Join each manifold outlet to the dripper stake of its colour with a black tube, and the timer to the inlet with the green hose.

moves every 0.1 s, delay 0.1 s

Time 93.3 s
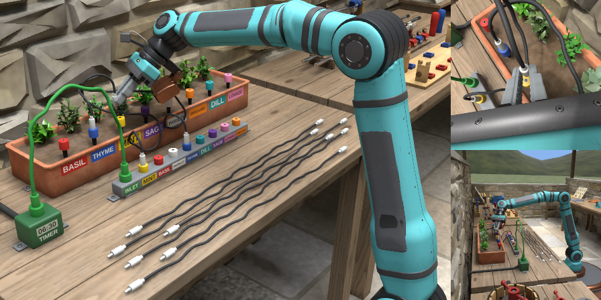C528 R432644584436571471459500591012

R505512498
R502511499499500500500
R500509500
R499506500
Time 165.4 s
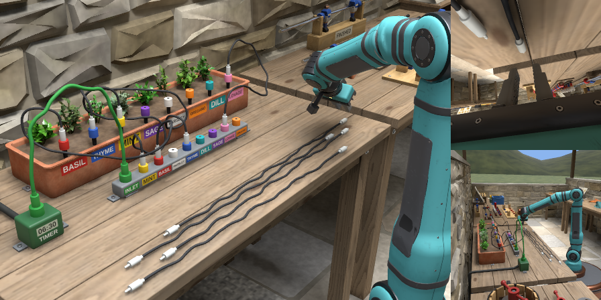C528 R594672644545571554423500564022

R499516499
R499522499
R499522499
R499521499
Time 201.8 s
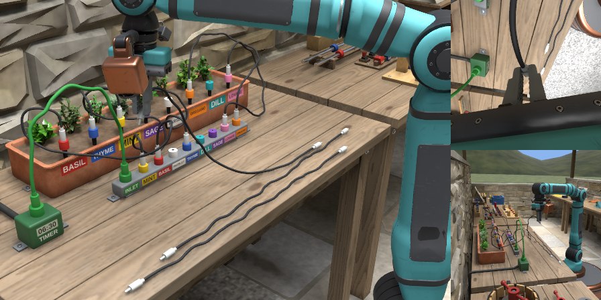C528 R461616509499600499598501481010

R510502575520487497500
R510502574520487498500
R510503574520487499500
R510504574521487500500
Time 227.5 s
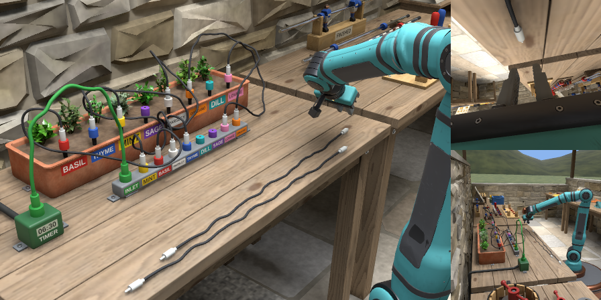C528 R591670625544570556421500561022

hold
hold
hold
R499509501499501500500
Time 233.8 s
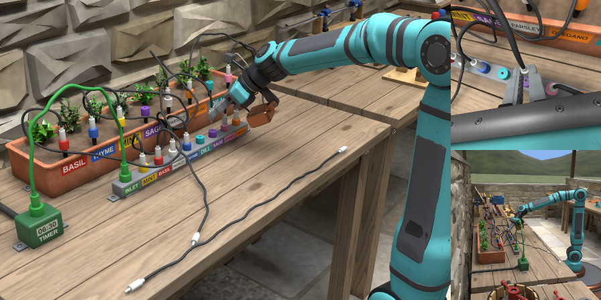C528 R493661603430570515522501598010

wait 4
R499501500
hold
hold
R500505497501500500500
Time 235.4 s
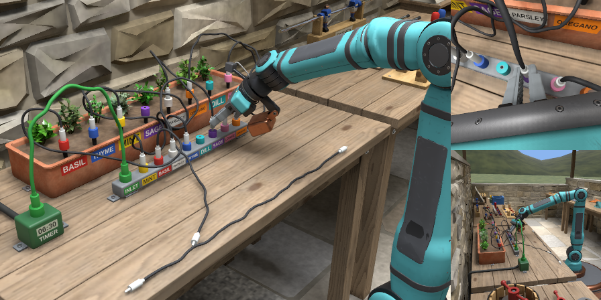C528 R493666601430570516522499598010

R497517500499500497500
R496520501499500496500
R495524501498500496500
R494525501498500495500
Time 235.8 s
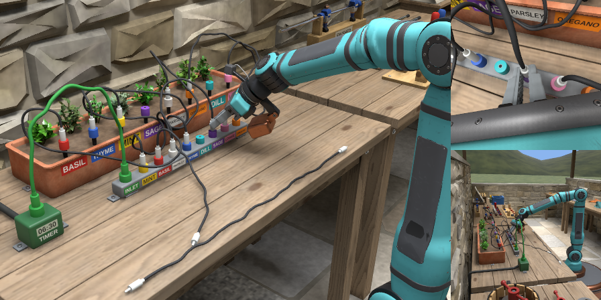C528 R493668601431571516522499598011

R494523501
R494524501
R495522501
R497513500499500498500
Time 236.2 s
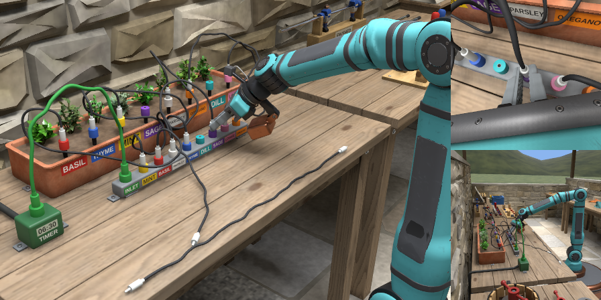C528 R493668601431571516522499598012

R499503500499500501500
R500500499500500501500
R500499499500500501500
hold
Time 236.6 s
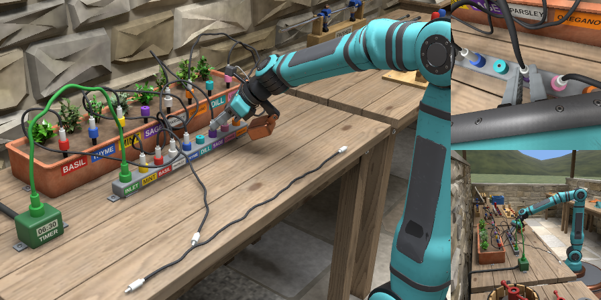C528 R493668601431570516522499598012

hold
hold
R499498499500499500510
hold
hold
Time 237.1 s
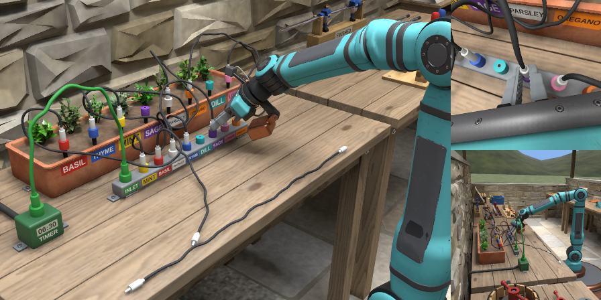C528 R493668601430570516522499598022

R499501501
R504496500
R513487498
R525475495501499500500
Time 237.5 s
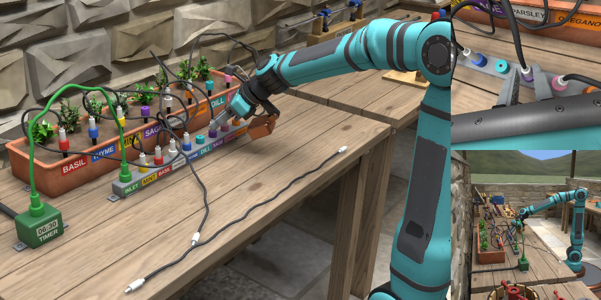C528 R494667601430570516521499598022

R535466493502498500500
R539461491506494499500
R538462491511489497500
R533465492515486496500
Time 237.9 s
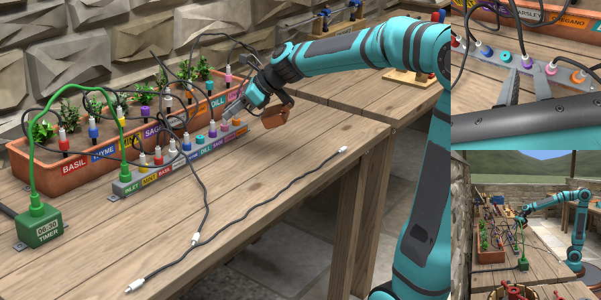C528 R506655598430569516518495598022

R527468493516484496500
R523470493516483496500
R520471492516483496500
R516477494514486497500
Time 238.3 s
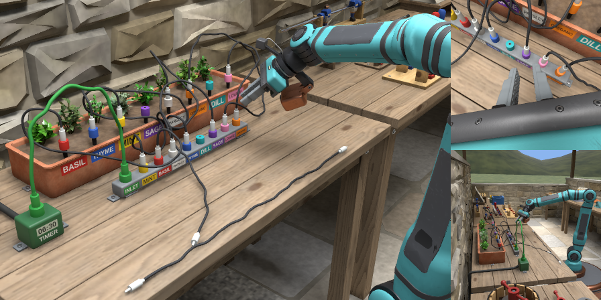C528 R516644595430570516498476597022

R509485496
hold
hold
R499501500500500500500
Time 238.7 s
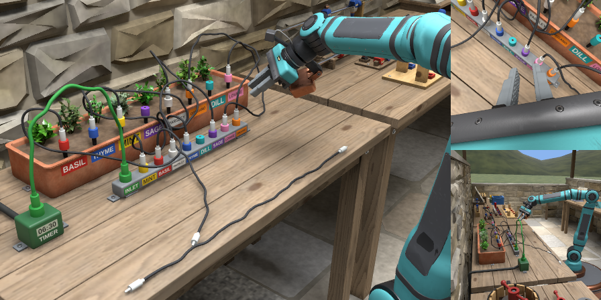C528 R519639594430569516488467594022

hold
R502495499503497499497
R507485496508491497500
R511474493513486496500
R511468491516484496500
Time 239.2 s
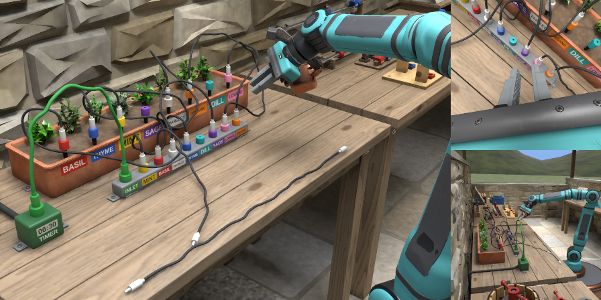C528 R521635593430570516480460590019

R509467490517483496500
R506467489517483496500
R502466489517483496500
R499466488517483496500
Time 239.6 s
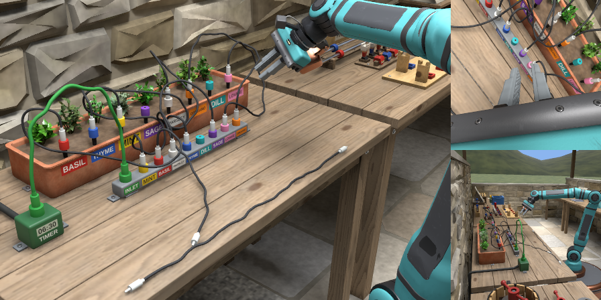C528 R524623589430570516461445574019

R496467487517483497500
R494468484516483497500
R492470481516483497500
R490473478517484496500
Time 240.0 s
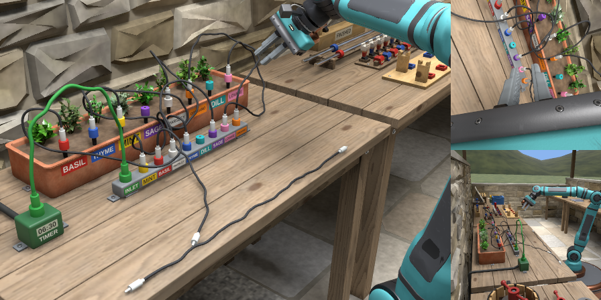C528 R522612584430570516446434553019

R489477475517483496500
R488481472517483496500
R487484470516483496500
R487488468516483497500
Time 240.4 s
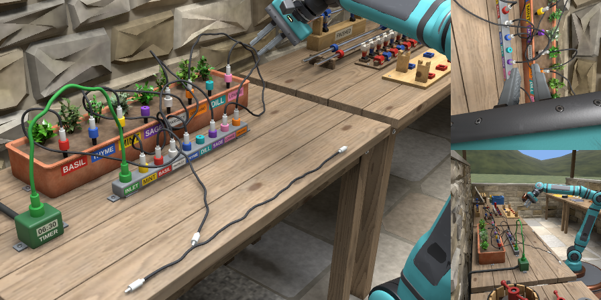C528 R519604574430570516435429526019

R486490467516483497500
R487493466517483497500
R486495467516483496500
R486498467514482496500
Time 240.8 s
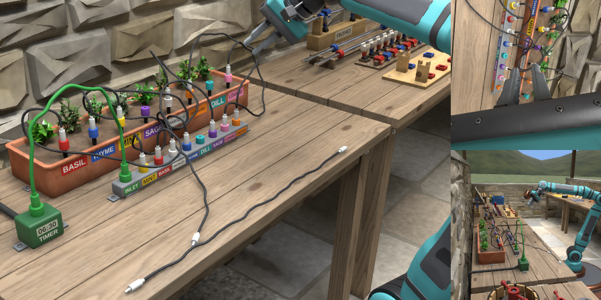C528 R514601563430570516429429499019

R486499468512480495500
R487500469510479495500
R487500469508478494500
R487500469507478495500
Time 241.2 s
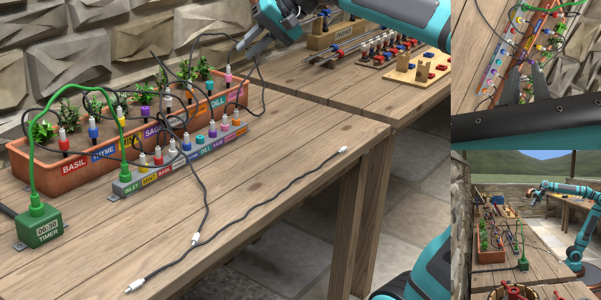C528 R510601552431572509429436472019

R487501469507477495500
R487501470507477496500
R487501470507477497500
R487500470507477497500
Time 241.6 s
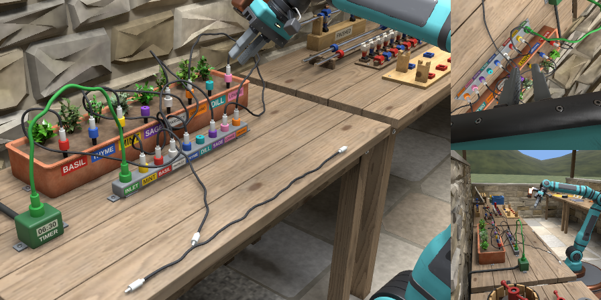C528 R506601541435576498436443448019

R487500469506477498500
R487500469506477498500
R487502469506477499500
R488503470506477500500
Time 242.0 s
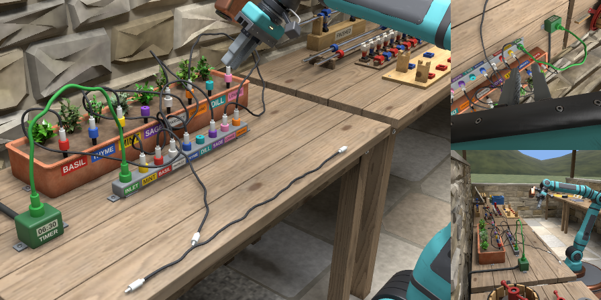C528 R502601530439578487451450429019

R488505470505476500500
R488506471505476501500
R487509471505476501500
R487511472504477502500
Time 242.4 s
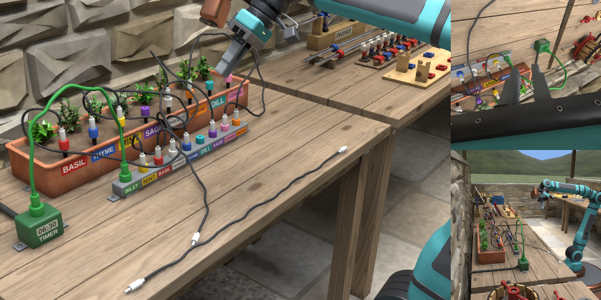C528 R498603520444579476474455415019

R488514472504477502500
R489517474504476503500
R489520475504476504500
R490522477503476504500
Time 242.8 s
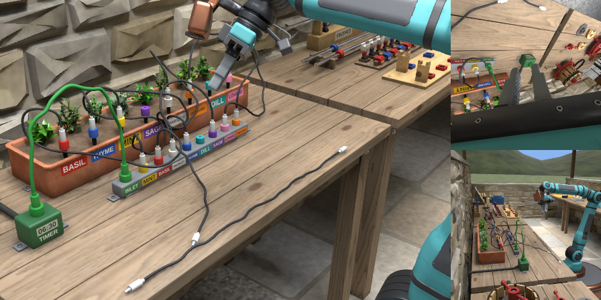C528 R494608510450579465500460409019

R490524479502477505500
R492526482502477505500
R492529483502477506500
R493530485502477506500
